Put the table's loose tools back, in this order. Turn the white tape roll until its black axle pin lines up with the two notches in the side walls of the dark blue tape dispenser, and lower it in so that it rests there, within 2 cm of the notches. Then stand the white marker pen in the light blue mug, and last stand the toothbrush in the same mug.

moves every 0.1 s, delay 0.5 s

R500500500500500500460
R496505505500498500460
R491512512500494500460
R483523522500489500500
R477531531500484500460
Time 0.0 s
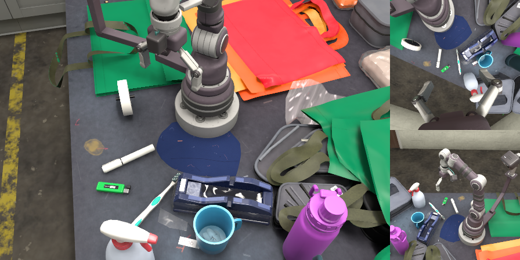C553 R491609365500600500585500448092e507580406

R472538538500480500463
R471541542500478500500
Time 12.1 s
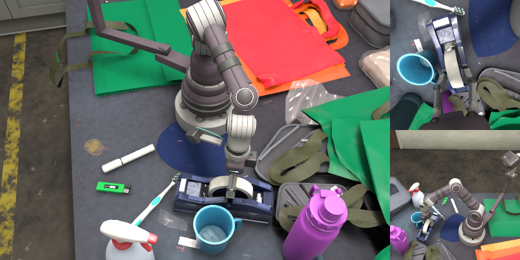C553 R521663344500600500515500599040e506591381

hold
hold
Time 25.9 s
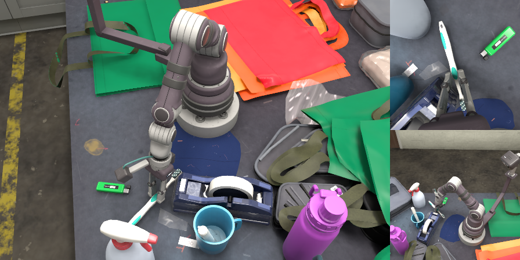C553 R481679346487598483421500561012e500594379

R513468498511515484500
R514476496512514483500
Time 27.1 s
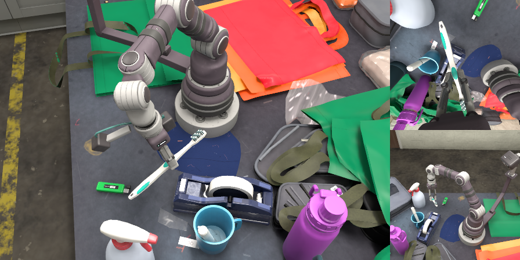C553 R491640344528596508450508586012e490593385

R517495492505510477500
R516496492504510476500
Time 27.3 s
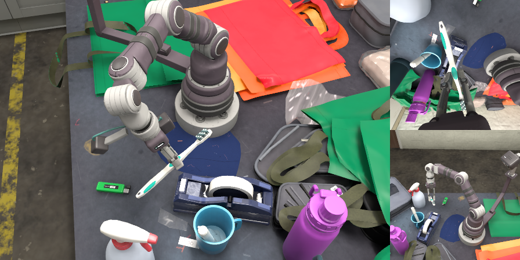C553 R493639343540591510457510590012e486597384

R516497491503510476500
R516497491502509476500
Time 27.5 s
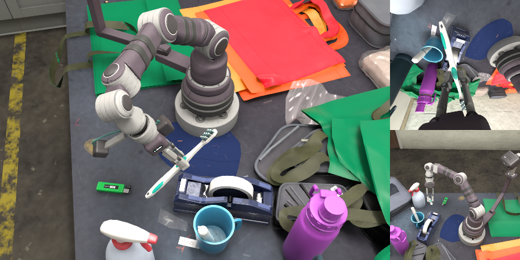C553 R496638341551585510464511592012e484600382

R516497491501509477500
R516498492501509476500
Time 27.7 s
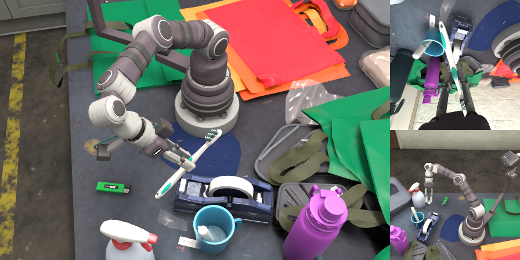C553 R498637340560580509469512594012e483602382

R516499492500508476500
R515500492500507477500
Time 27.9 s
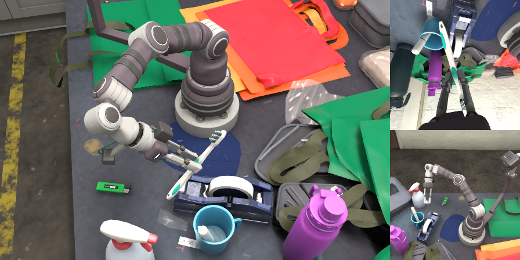C553 R501636339570571508476513596012e481605381

R513500493499507479500
R509500495499505485500
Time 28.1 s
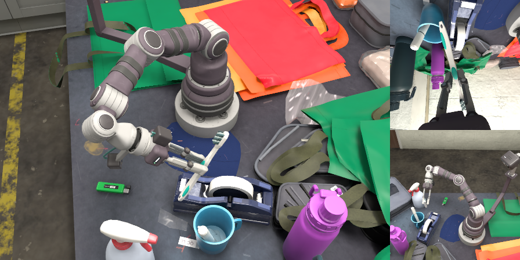C553 R503636338579560505483514598012e478608382

hold
hold
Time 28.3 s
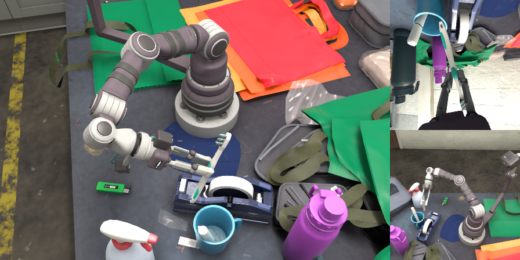C553 R507635336589546500492516598012e474613383

hold
hold
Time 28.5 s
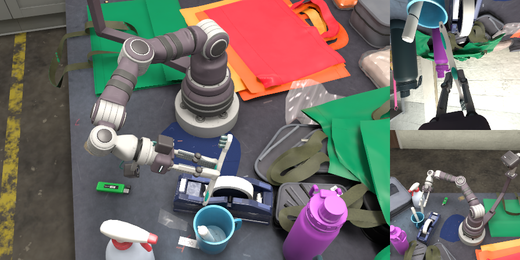C553 R509635335594534497498516599012e473617384

R500511499
R500524499
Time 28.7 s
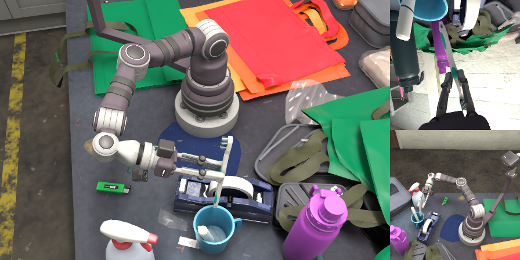C553 R511635334596527494501517599012e472619384

R499538498
R499547497
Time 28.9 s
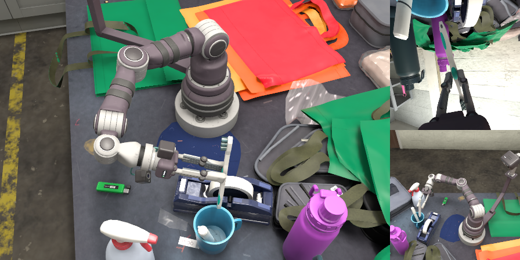C553 R511635334597525493503517598012e471620384

R499550497
R499547497
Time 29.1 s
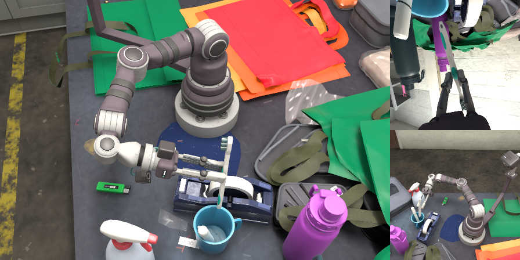C553 R511636334597525493503517598012e471620384

R499539498
R499529498
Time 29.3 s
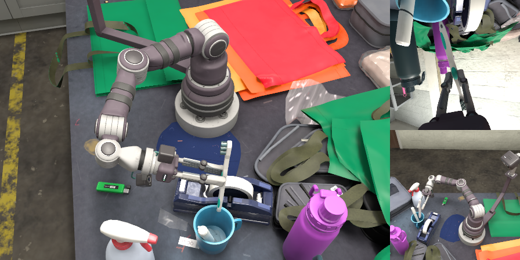C553 R511640334597524493503517598012e471621384

R500518499
R500509499
